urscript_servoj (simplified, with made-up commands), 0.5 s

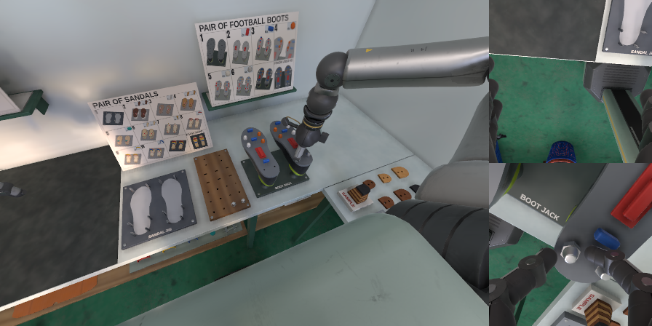R joints 126 64 -135 118 -72 7 -167, 441 -366 150, 1 0 -100, 60 -80 0, 24, tips 0 -22 145, 23 103 129, 0 21 147, -23 101 130. L joints -15 133 16 109 -70 37 -142, 453 424 333, 0 0 -100, 0 -100 0, 126, tips 0 76 145, 23 -74 147, 0 -74 147, -23 -74 147. Torso joints 761. Base. Head -21 53. Camera 123 -27 661, 56 -22 -80, -36 -93 0
right: servoj([2.1926, 1.1142, -2.3503, 2.0665, -1.2583, 0.1264, -2.9211])
right: rq_move(206)
right: set_thumb([0.000, -0.022, 0.145])
right: set_index([0.023, 0.103, 0.129])
right: set_middle([0.000, 0.021, 0.147])
right: set_ring([-0.023, 0.101, 0.130])
left: servoj([-0.2620, 2.3195, 0.2806, 1.9050, -1.2299, 0.6482, -2.4826])
left: rq_move(0)
left: set_thumb([0.000, 0.076, 0.145])
left: set_index([0.023, -0.074, 0.147])
left: set_middle([0.000, -0.074, 0.147])
left: set_ring([-0.023, -0.074, 0.147])
set_torso([0.761])
set_base([0.000, 0.000, 0.0000])
set_head([-0.3673, 0.9258])

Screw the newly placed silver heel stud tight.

right: servoj([2.1921, 1.1137, -2.3504, 2.0661, -1.2583, 0.1285, -2.9336])
right: rq_move(250)
right: set_thumb([0.000, -0.015, 0.145])
right: set_index([0.023, 0.104, 0.127])
right: set_middle([0.000, 0.005, 0.141])
right: set_ring([-0.023, 0.105, 0.126])
